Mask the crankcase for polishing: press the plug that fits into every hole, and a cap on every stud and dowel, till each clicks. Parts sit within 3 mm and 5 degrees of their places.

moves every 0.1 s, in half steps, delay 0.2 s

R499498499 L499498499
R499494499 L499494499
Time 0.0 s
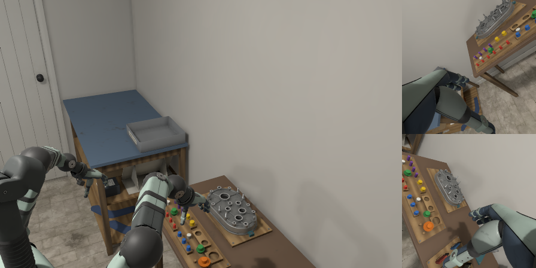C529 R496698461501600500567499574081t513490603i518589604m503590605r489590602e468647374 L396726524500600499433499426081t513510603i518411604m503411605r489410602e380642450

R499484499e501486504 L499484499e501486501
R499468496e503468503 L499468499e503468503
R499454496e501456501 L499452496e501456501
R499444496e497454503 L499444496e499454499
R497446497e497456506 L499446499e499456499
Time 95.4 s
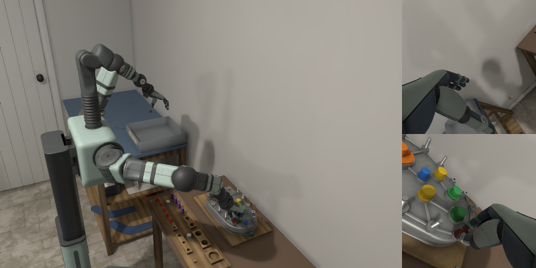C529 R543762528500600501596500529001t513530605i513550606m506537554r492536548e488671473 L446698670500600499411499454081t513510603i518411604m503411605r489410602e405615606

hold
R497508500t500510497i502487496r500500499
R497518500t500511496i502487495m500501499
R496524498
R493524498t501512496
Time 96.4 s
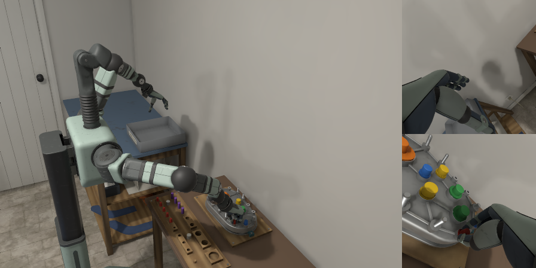C529 R543765528502600502596497529001t511530604i513549605m506538553r492536548e489673474 L445698671500600499411500454081t513510603i518411604m503411605r489410602e406615606

R496502496t502509498i501492498
R497496497m500499501r500500501
R496494498t502511497i502490497
Rt502513496i502490497
hold
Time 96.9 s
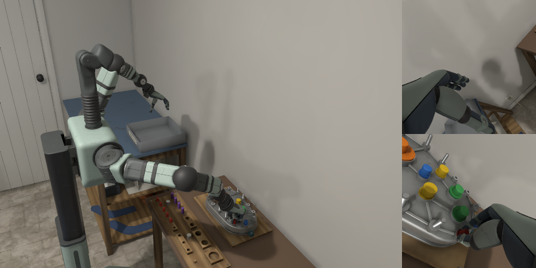C529 R543765528500600501596500529002t512529605i513548605m506537554r492536548e488672474 L447698671499600499411499454081t513510603i518411604m503411605r489410602e406615607

Ri501488496m500501499r500501499
hold
Rt500509497i501490497r500500499
Rt500503499i501497499m500499500r500499500
Rt501500500i501500500m500499501r500499501
Rt501499500i501501500
Rt500499500i500501500
Rt500499500i500501500
R497496500t500497500i500503500
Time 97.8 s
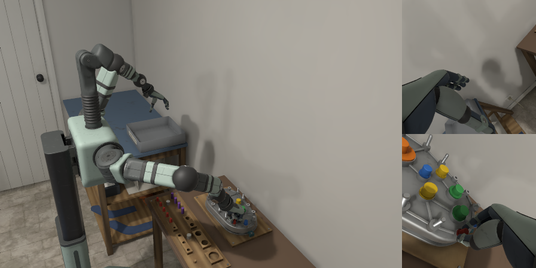C529 R543764528500600501596500529003t512529605i514551606m506537554r492535548e488672474 L446698670500600499411499454081t513510603i518411604m503411605r489410602e405615606

R497484500t500494500i499506499m500500502r500499502
R497470500500498500500t500491500i499508499m500500504r500499504
R494460503500492500500m500499506r500499505
R486458503500484500500m500500505r500499505
R472450505500474500500m500500504
R459446506500466500500
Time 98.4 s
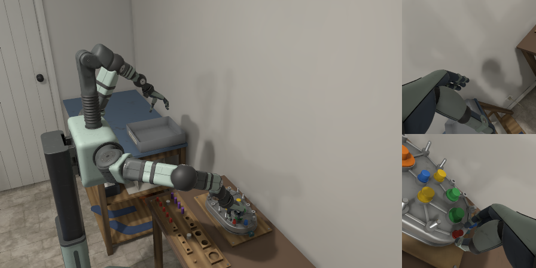C529 R543759528500600501595500532015t512521605i513559605m506537558r492534552e487669472 L446698671500600499411499454081t513510603i518411604m503411605r489410602e405615606

R443452510500462500500e471494456
R430466511500462500500
R422482514500462500500
R419494514500462500500
R418504515500462500500
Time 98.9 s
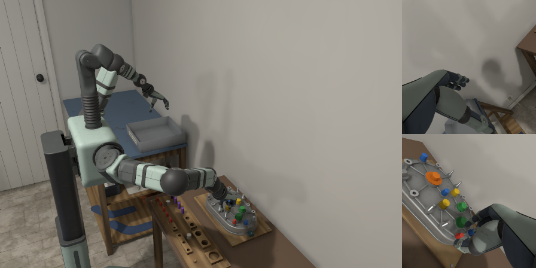C529 R531748530500600501582500558017t512519605i513561605m506537562r492534555e480666461 L446698670500600499411499454081t513510603i518411604m503411605r489410602e405615606

R418512515500462500500
R419516514500462500500
R421520512500462500500
R421524512500462500500
R422526514500462500500
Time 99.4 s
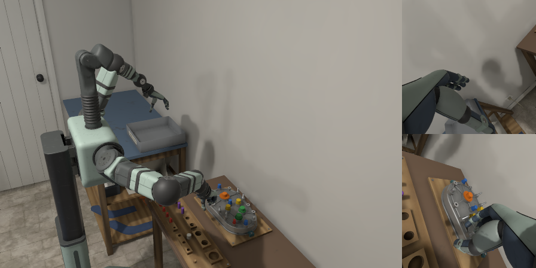C529 R510750534500600500557500582017t512519605i513561605m506537562r492534555e474670454 L446698670500600499411499454081t513510603i518411604m503411605r489410602e405615606

R422528514501462501500
R423532512500462500500
R425534511500462500500
R428536511500462500500
R430540511500462500500
